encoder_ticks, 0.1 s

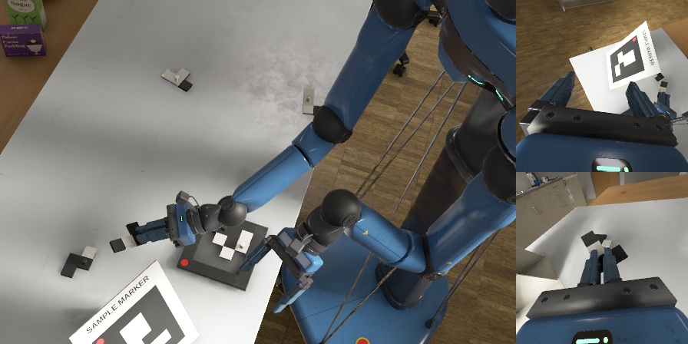R joints -16 12 63 99 27 92, 681 -145 87, 93 -20 -30, -22 -97 -5, 12. L joints -20 2 137 -26 -95 -158, 514 163 332, 74 20 -64, 26 -97 0, 94. Torso joints 775. Base. Camera 823 633 1662, -25 -46 -85, -93 37 8
1862,2185,2765,3176,2359,3091,12,1823,2073,3609,1752,971,249,94,775,0,0,2048

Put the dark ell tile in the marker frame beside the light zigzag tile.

1770,2198,2770,3250,2545,3094,0,1823,2073,3610,1753,971,248,94,775,0,0,2048
